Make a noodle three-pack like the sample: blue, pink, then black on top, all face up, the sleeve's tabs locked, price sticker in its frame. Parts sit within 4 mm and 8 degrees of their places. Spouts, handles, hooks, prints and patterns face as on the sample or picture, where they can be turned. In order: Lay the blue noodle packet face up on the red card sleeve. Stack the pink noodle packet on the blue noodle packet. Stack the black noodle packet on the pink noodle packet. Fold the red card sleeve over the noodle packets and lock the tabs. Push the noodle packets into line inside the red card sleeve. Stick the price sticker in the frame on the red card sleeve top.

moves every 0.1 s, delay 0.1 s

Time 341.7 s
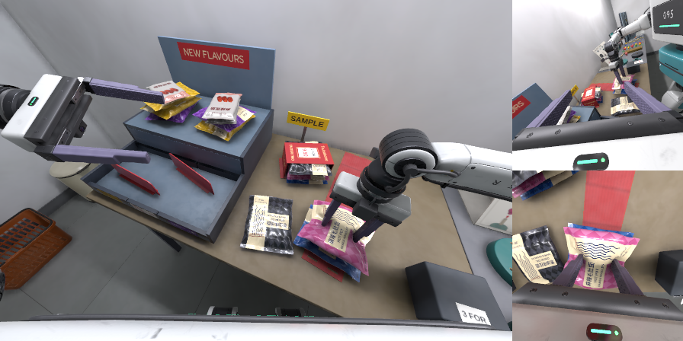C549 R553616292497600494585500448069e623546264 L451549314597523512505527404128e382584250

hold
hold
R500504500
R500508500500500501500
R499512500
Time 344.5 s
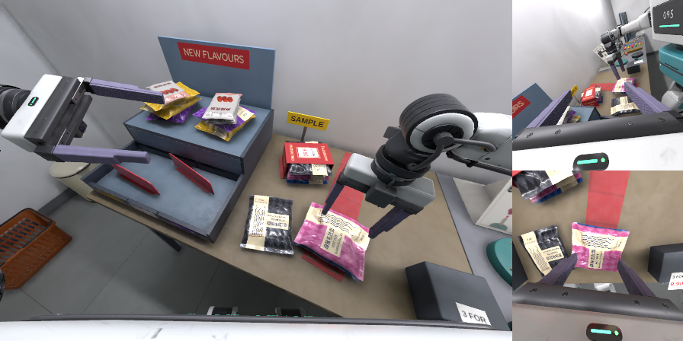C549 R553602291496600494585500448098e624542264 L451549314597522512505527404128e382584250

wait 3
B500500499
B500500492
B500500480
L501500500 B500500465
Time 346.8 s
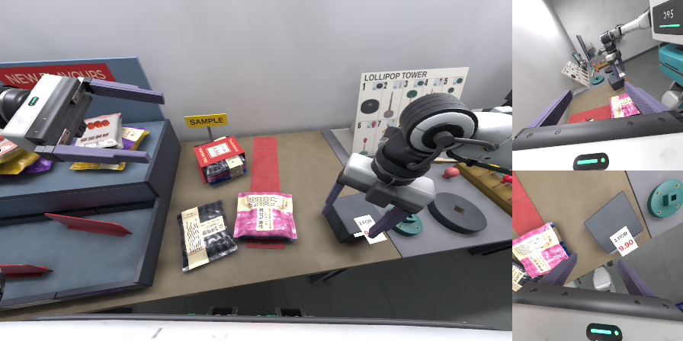C549 R553602292496600494585500448098e624542264 L451549314597522512505527404128e382584250

R495500500500497501500
R490501501500492501500
R481502502501485502500
R473503502501479504503
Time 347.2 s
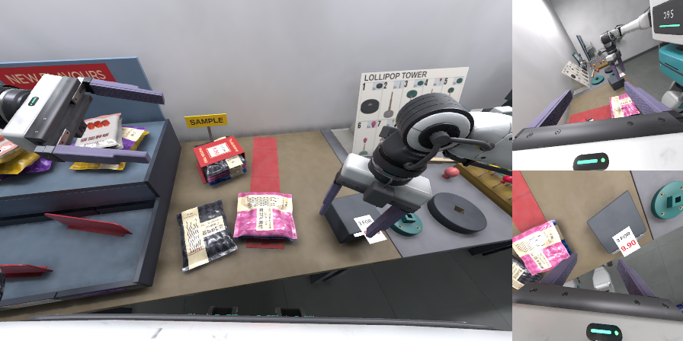C549 R551602292495600494588501453098e622542266 L451549314597523512505527404128e382584250

R467503502501474505500
R464503502502472505500
R463503502502472506500
R463503502502472506500
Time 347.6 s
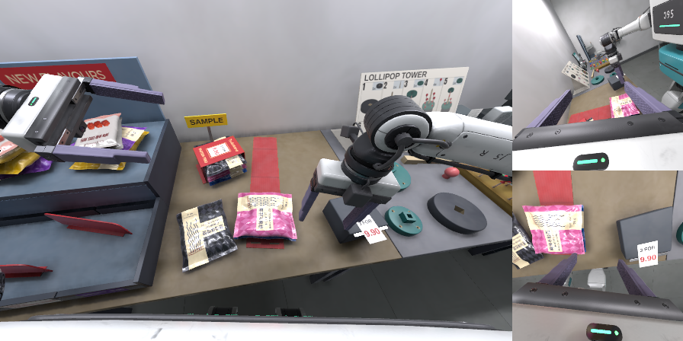C549 R539604292492599493598507483098e614544275 L451549314597523512505527404128e382584250

R464503503503471506500
R464503503503472506500
R464503502503472506500
R463503502504472506503e473501517
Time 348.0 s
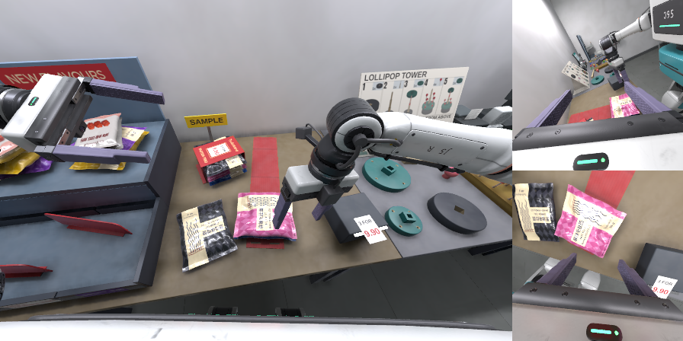C549 R521605294486599492593516532101e603548284 L451549314597523512505527404128e382584250

R463502503504472506500e475502515
R464502503505472506504e475505513
R464503502505472507500e475506511
R463503502505472507500 L500501500
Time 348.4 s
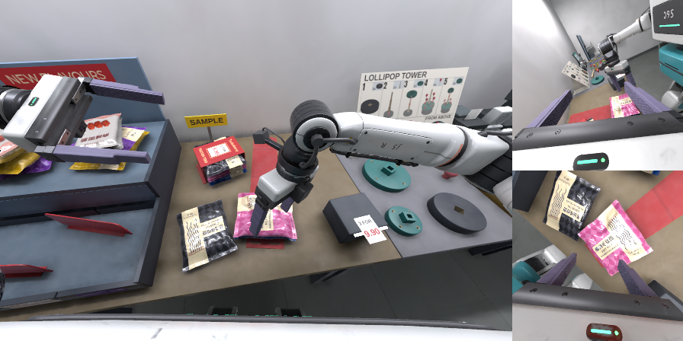C549 R504606294482598490569520569101e591549291 L451550314597523512505527404128e382584250

R464503503506472506500 L501505501498498501500
R464503503506472507500 L502512503496495503500
R463503502506473507500 L504524506494490505500
R463503502507473507500 L506535508491485507500
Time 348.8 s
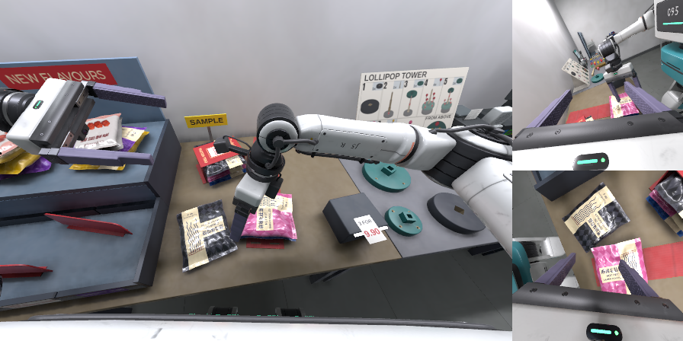C549 R490608295477597489536519591105e578551296 L451551315596524513507525403128e381584249

R463502502508472507500 L507544510488481509500
R465502503507473507500 L508550511487477510500
R467503503507475507500 L508553512487475509500e497504475
R470502502507478506500 L506551511488475508500e500506481
